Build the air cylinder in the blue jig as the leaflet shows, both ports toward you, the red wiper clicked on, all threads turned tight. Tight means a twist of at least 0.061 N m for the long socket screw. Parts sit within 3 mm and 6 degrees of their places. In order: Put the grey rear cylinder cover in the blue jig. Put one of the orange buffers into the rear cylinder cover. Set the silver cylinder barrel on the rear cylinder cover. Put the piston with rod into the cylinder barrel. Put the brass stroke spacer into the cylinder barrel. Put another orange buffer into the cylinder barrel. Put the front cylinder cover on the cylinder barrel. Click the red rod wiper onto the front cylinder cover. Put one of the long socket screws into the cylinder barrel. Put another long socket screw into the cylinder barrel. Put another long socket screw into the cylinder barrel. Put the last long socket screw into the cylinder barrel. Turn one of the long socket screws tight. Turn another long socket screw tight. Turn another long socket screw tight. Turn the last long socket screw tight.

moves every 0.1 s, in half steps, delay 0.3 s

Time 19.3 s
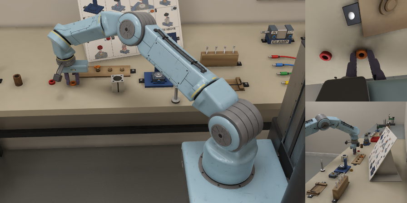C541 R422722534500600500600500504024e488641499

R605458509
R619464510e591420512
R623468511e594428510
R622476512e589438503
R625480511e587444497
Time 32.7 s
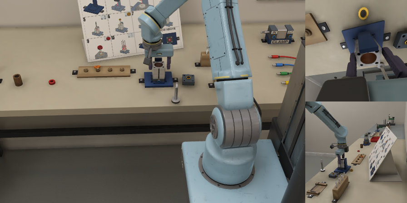C541 R500709541500600500600500505057e542601499

R515446476
R532448450500500500468
R546454424
R554464410e537446420
R555476408
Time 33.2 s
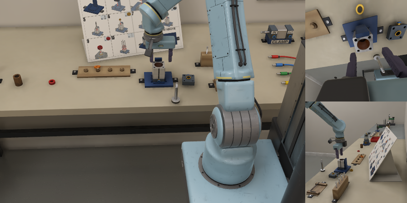C541 R502698537500600500600500505057e545595493

R553488416
R539502436
R529514455
R515526476
R506534490
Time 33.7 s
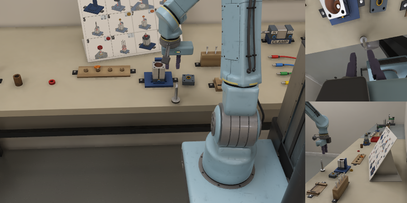C541 R516690514500600501600500504025e553581472

R502532500
R498524502
R500514500
hold
hold
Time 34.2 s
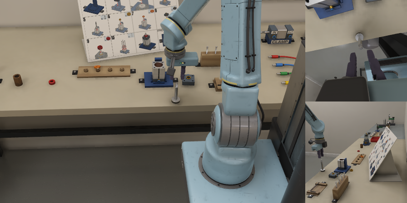C541 R519697510500600500600500505025e552581472

hold
R500502500
R502514500
R504528501498500500500
R502540502
R502544502
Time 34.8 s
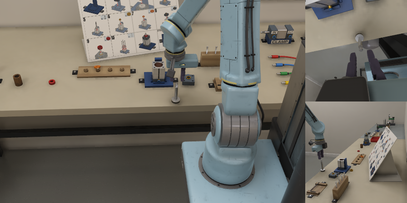C541 R519699510500600500600500505025e552582473

R500536500
R500526500500500500490
R504512501
R508502500
hold
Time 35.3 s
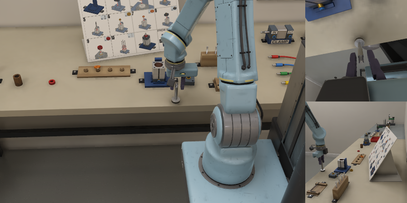C541 R519709510500600499600500505024e549587481

hold
R500500500500500500485
Re505502503
hold
hold
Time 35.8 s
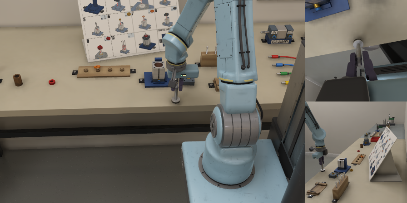C541 R521710510500600499600500505013e549587482

hold
hold
R498488500
R497472505
R492452518
R482438537
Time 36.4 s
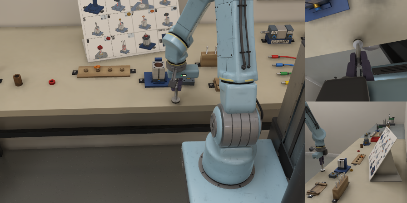C541 R521710510500600499600500505011e550587482

R468430560
R460426579
R459434583e500512520
R462448576e497518531
R468464567e491520533
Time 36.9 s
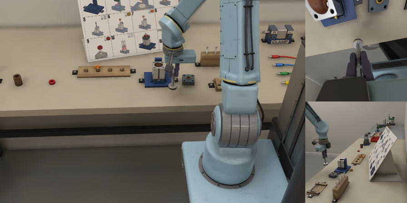C541 R517696518500600499600500505011e552584477

R472480556e487520532
R481500541e489520531
R488516527e492518528
R493524514e495516522
R497522503
